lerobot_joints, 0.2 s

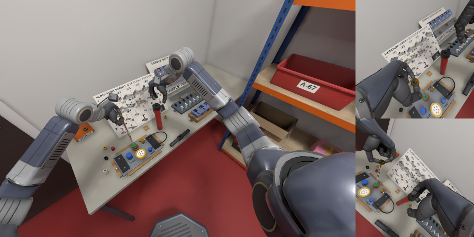R joints 24 69 -49 78 56 -85 0, 605 -95 1098, 0 0 -100, 80 60 0, 39, tips 15 20 125, 24 74 125, 6 73 125, -10 40 66, -21 39 60. L joints 36 61 -65 93 44 -74 52, 583 95 1038, 1 -34 -94, -100 -4 0, 10, tips 18 -29 107, 18 -63 109, 6 -45 65, -10 -42 58, -22 -41 52. Torso joints 639. Base. Camera 110 -25 1499, 64 -21 -74, -31 -95 0
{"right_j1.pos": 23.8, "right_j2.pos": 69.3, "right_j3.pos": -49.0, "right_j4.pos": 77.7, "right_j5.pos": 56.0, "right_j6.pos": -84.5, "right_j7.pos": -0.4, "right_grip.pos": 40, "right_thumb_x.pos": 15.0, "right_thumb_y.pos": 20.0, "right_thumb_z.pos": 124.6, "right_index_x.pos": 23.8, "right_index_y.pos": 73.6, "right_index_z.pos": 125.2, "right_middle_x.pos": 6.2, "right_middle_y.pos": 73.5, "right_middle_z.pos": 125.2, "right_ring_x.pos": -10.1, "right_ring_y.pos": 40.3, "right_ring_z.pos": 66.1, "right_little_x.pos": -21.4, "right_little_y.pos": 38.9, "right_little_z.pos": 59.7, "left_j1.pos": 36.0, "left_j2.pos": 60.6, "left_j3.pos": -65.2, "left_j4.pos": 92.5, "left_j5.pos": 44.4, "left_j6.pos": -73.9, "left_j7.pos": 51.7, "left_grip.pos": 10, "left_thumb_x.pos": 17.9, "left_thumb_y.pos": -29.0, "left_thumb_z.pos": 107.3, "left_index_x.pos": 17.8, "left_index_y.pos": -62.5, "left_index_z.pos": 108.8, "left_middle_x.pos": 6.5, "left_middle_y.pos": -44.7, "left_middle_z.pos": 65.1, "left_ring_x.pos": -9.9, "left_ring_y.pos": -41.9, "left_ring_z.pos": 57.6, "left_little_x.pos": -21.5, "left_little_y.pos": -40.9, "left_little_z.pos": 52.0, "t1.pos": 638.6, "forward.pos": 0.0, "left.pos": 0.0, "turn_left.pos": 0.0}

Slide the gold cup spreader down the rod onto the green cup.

{"right_j1.pos": 23.8, "right_j2.pos": 69.3, "right_j3.pos": -49.0, "right_j4.pos": 77.7, "right_j5.pos": 56.0, "right_j6.pos": -84.5, "right_j7.pos": -0.4, "right_grip.pos": 40, "right_thumb_x.pos": 15.1, "right_thumb_y.pos": 19.7, "right_thumb_z.pos": 124.6, "right_index_x.pos": 23.8, "right_index_y.pos": 73.6, "right_index_z.pos": 125.2, "right_middle_x.pos": 6.1, "right_middle_y.pos": 73.4, "right_middle_z.pos": 125.8, "right_ring_x.pos": -10.1, "right_ring_y.pos": 40.3, "right_ring_z.pos": 66.2, "right_little_x.pos": -21.1, "right_little_y.pos": 38.9, "right_little_z.pos": 59.8, "left_j1.pos": 36.6, "left_j2.pos": 58.5, "left_j3.pos": -66.9, "left_j4.pos": 92.1, "left_j5.pos": 42.7, "left_j6.pos": -71.7, "left_j7.pos": 51.4, "left_grip.pos": 0, "left_thumb_x.pos": 17.1, "left_thumb_y.pos": -32.0, "left_thumb_z.pos": 105.2, "left_index_x.pos": 18.9, "left_index_y.pos": -56.6, "left_index_z.pos": 105.8, "left_middle_x.pos": 6.5, "left_middle_y.pos": -44.7, "left_middle_z.pos": 65.2, "left_ring_x.pos": -10.1, "left_ring_y.pos": -42.2, "left_ring_z.pos": 56.9, "left_little_x.pos": -21.1, "left_little_y.pos": -41.0, "left_little_z.pos": 52.0, "t1.pos": 638.6, "forward.pos": 0.1, "left.pos": 0.0, "turn_left.pos": 0.0}
